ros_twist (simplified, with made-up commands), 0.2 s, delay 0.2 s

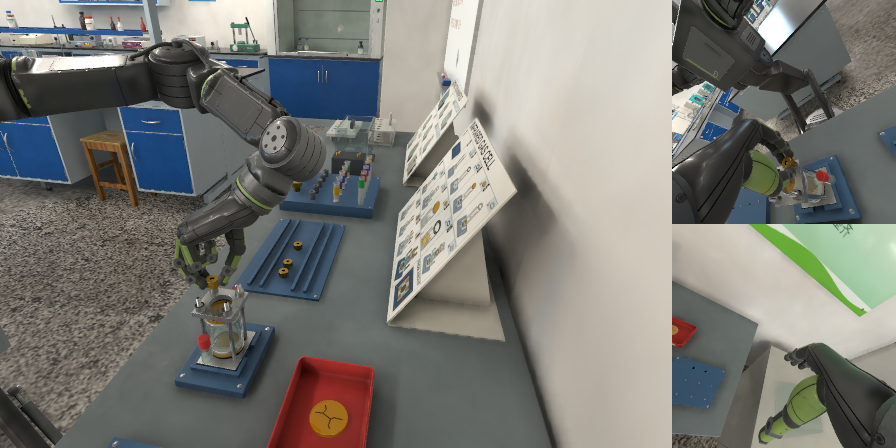R 502 -148 423, 0 0 -100, 100 0 0, 96, tips 15 -12 123, 21 106 124, 4 106 125, -13 107 122, -28 104 102. L 435 273 133, -2 -15 -99, 88 47 -9, 11, tips 15 -33 123, 24 -59 125, 7 -59 125, -10 -43 56, -22 -42 51. Base. Camera 787 -55 467, -38 79 -48, 90 44 1

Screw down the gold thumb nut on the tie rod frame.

right_twist: {linear: {x: -0.002, y: -0.001, z: 0.000}, angular: {x: 0.00, y: 0.00, z: 0.00}}
right_gripper: {position: 0.096}
right_thumb: {thumb_x: 0.000, thumb_y: 0.000, thumb_z: 0.000}
right_index: {index_x: 0.000, index_y: 0.000, index_z: 0.000}
right_middle: {middle_x: 0.000, middle_y: 0.000, middle_z: 0.000}
right_ring: {ring_x: 0.000, ring_y: 0.000, ring_z: 0.000}
right_little: {little_x: 0.000, little_y: 0.000, little_z: 0.000}
left_twist: {linear: {x: -0.004, y: 0.003, z: 0.001}, angular: {x: 0.01, y: 0.00, z: -0.14}}
left_gripper: {position: 0.012}
left_thumb: {thumb_x: 0.005, thumb_y: 0.051, thumb_z: 0.010}
left_index: {index_x: 0.005, index_y: -0.031, index_z: 0.006}
left_middle: {middle_x: 0.004, middle_y: -0.035, middle_z: 0.010}
left_ring: {ring_x: 0.000, ring_y: 0.000, ring_z: 0.000}
left_little: {little_x: 0.000, little_y: 0.000, little_z: 0.000}
cmd_vel: {linear: {x: 0.000, y: 0.000}, angular: {z: 0.00}}
